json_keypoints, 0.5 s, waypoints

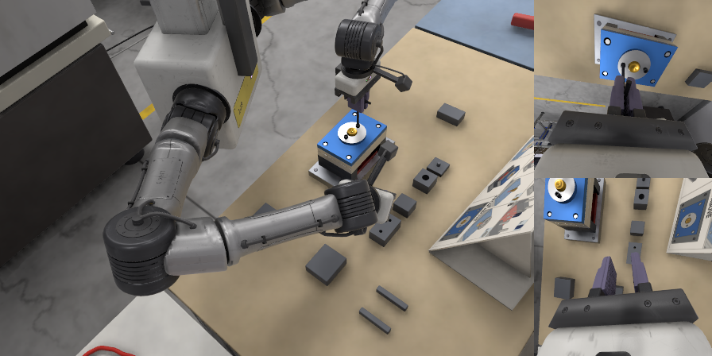R 430 -304 179, 16 63 -76, 97 -24 0, 26. L 372 -61 185, 0 0 -100, -48 -88 0, 4. Base. Camera 459 -827 967, -25 55 -80, 96 22 -15
{"right": {"points": [410.5, -379.4, 270.4, 407.4, -298.3, 179.1, 452.3, -309.6, 179.3]}, "left": {"points": [371.9, -60.9, 305.0, 366.6, -71.6, 185.0, 378.1, -50.5, 185.0]}, "base": [0.0, 0.0, 0.000]}

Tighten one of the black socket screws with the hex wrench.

{"right": {"points": [410.4, -379.0, 270.3, 407.4, -297.9, 179.0, 452.3, -309.2, 179.2]}, "left": {"points": [372.3, -59.2, 310.9, 364.7, -65.9, 190.9, 380.4, -53.5, 190.9]}, "base": [0.0, 0.1, 0.000]}
